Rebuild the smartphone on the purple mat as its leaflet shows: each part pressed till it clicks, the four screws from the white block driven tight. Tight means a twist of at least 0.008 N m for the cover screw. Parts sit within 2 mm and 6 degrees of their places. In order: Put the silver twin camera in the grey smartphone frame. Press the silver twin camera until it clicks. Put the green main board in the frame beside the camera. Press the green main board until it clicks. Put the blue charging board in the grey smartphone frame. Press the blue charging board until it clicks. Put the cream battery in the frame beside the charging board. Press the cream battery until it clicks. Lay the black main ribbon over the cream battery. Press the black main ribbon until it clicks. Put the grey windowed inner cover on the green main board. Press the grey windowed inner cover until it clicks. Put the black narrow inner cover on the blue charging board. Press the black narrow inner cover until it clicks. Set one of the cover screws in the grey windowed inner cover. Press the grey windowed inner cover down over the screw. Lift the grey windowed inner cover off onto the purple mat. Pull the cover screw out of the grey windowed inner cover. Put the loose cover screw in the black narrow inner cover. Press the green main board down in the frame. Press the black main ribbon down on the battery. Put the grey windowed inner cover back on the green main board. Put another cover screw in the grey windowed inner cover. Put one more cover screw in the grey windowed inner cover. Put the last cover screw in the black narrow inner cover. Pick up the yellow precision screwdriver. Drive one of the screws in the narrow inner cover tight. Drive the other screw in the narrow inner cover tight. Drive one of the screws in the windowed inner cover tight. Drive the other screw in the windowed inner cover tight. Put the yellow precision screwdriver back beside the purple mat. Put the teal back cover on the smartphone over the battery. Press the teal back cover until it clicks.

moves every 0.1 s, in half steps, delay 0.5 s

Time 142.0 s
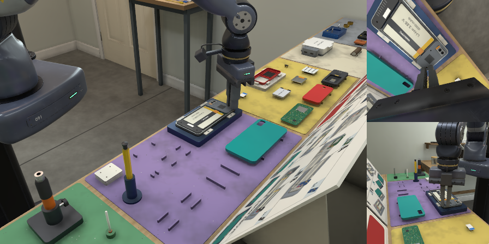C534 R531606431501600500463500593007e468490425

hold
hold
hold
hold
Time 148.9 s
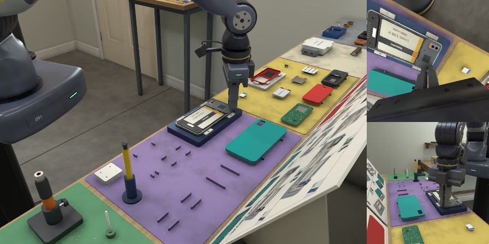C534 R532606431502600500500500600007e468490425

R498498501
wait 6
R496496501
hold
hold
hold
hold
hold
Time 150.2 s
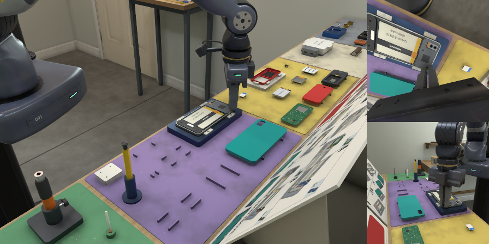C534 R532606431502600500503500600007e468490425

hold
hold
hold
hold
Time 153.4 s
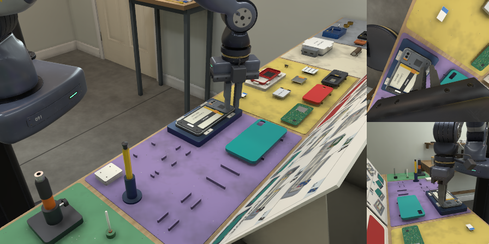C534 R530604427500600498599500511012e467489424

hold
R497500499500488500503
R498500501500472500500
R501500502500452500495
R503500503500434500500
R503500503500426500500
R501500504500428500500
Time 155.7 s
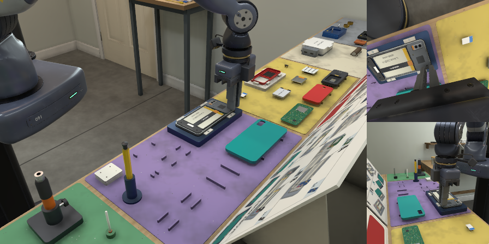C534 R532605429502600498565500576009e468490425

hold
hold
hold
hold
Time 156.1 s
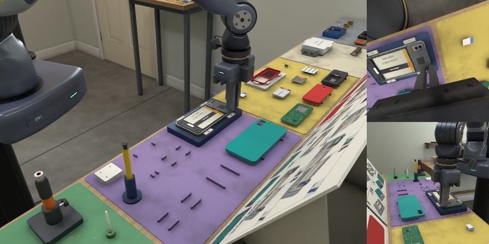C534 R531606429502600498565500576009e468490425

hold
hold
R497498499502500499497
hold
R497498499500500500500
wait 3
R497498499500500500505
hold
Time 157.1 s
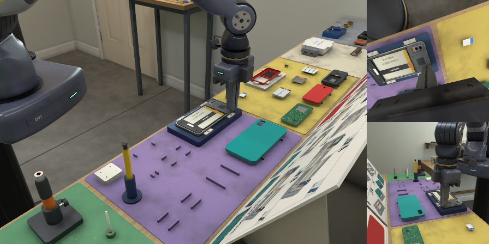C534 R531606429502600499565500576003e468490425

hold
hold
hold
hold
R497498499500500500504
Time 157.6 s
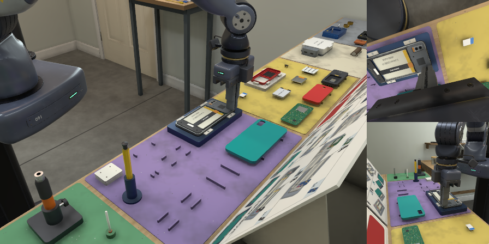C534 R531606429501600499565500576006e468490425

R497498499500500500504
R499498498500500500497
hold
R497498499
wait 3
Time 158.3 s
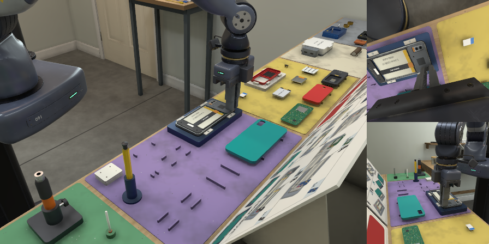C534 R531606429501600499565500576009e468490425

hold
hold
hold
hold
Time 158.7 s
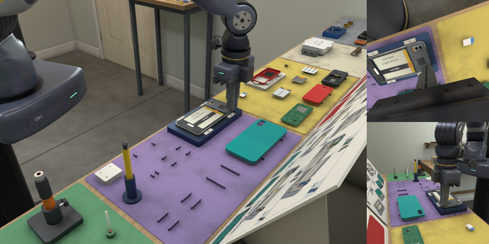C534 R531606429501600498565500576002e468490425

hold
hold
hold
hold
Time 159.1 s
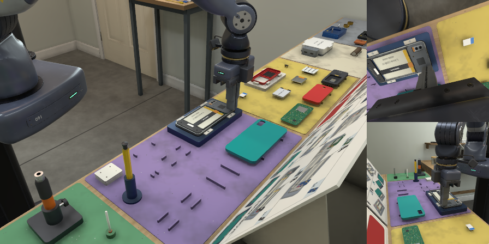C534 R531606429501600498565500576002e468490425

hold
hold
hold
hold
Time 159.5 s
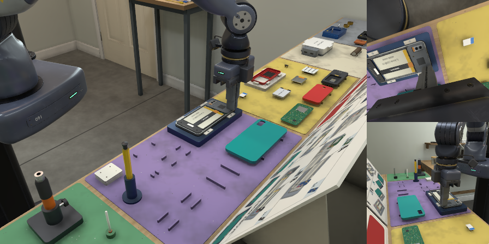C534 R531606429501600498565500576002e468490425

hold
hold
hold
hold
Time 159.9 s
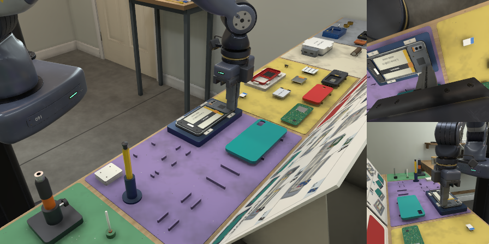C534 R531606429501600498565500576002e468490425

hold
hold
hold
hold
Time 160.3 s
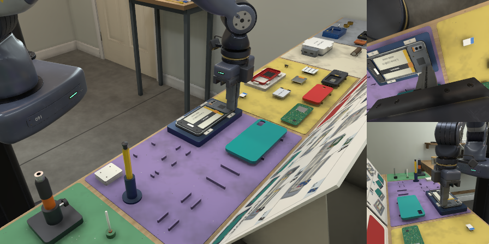C534 R531606429501600498565500576002e468490425

hold
hold
hold
hold
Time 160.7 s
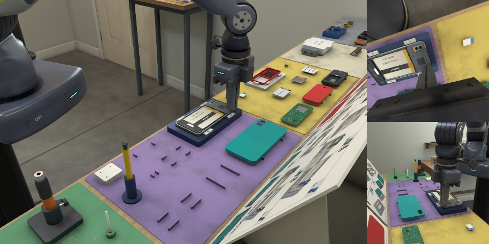C534 R531606429501600498565500576002e468490425

hold
hold
hold
R498498501
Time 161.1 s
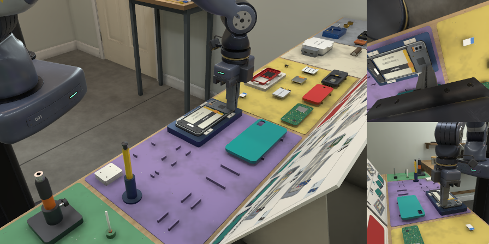C534 R531606429501600498565500576002e468490425

hold
hold
R500498500
hold
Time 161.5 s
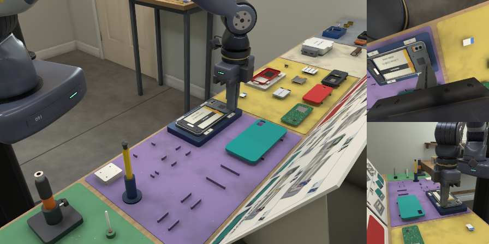C534 R531606429501600498565500576002e468490425

hold
hold
hold
hold
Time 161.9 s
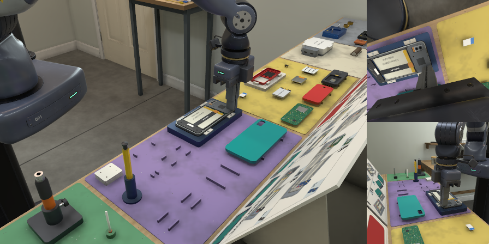C534 R531606429501600498565500576002e468490425

hold
hold
hold
hold
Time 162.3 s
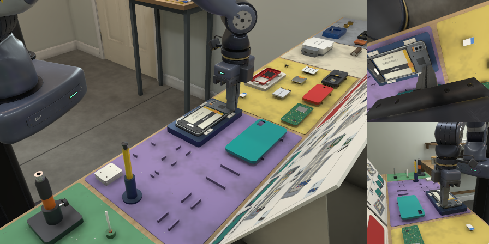C534 R531606429501600498565501576003e468490425

hold
hold
hold
hold
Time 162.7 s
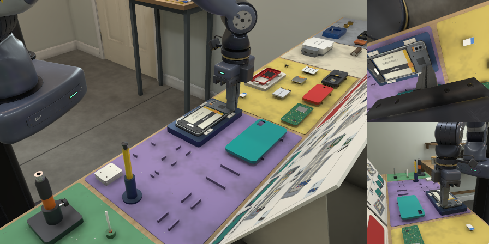C534 R531606429501600498565501576003e468490425

hold
hold
hold
hold
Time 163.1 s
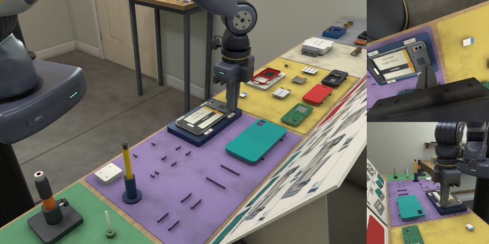C534 R531606429501600498565501576003e468490425

hold
hold
hold
hold
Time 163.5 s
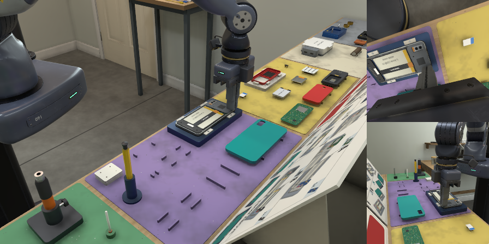C534 R531606429501600498565501576003e468490425

hold
hold
hold
hold
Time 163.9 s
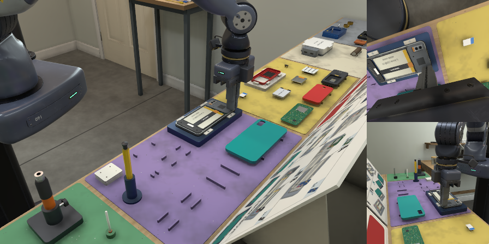C534 R531606429501600498565501576003e468490425

hold
hold
hold
hold
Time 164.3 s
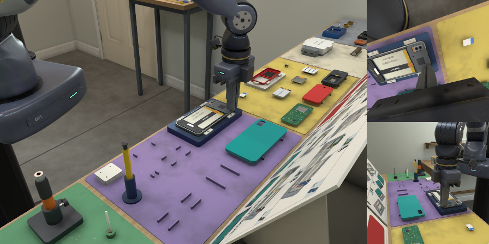C534 R531606429501600498565501576003e468490425

hold
hold
hold
hold
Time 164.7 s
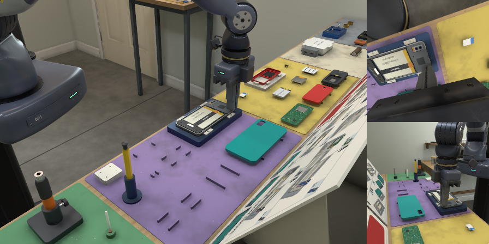C534 R531606429501600498565501576003e468490425

hold
hold
hold
R497498499
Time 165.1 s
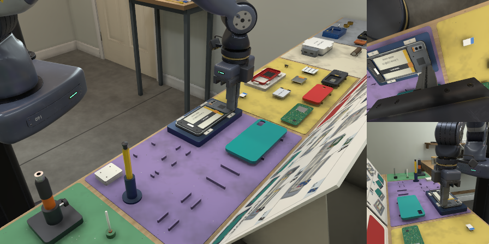C534 R531606429501600498565501576003e468490425

hold
hold
hold
R497496499
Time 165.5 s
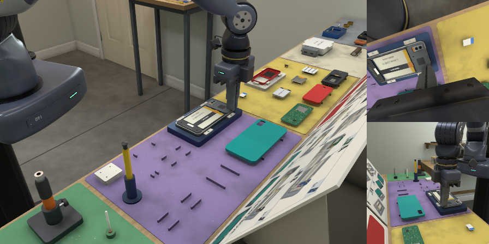C534 R531606429501600498565501576003e468490425

R497494499
R497494499
R497494499
R497492499
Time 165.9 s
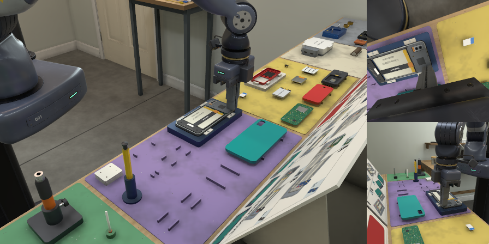C534 R531606429501600498565500576002e468490425

hold
R497496499
hold
hold
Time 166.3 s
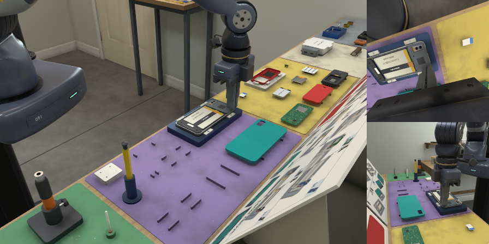C534 R531605429501600498565500576002e468489425

hold
hold
hold
hold
hold
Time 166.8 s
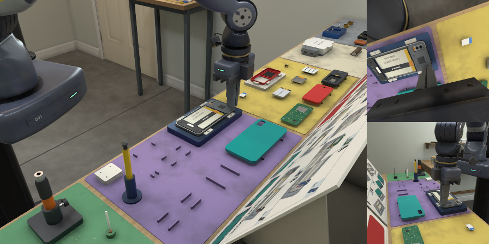C534 R531604429501600498565500576002e467489425

R498498501500500500508
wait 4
R497500499
R497502499
R497506497
R497506497
